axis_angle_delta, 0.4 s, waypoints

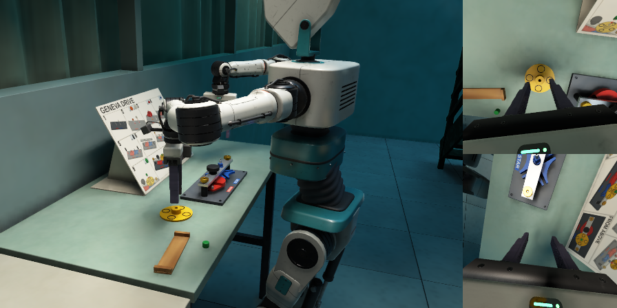R 458 -110 127, 0 1 -100, 91 41 1, 60. L 312 349 65, 0 0 -100, 51 -86 0, 51. Base. Camera -357 1173 541, 48 -82 -31, -86 -52 3

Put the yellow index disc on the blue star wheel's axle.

right position: 0.0 0.0 0.0; rotation: -0.91 -0.36 0.21 0.1
left position: 0.0 0.0 -3.8; rotation: 0.96 -0.28 0.09 0.3
base: 0.0 0.0 0.0
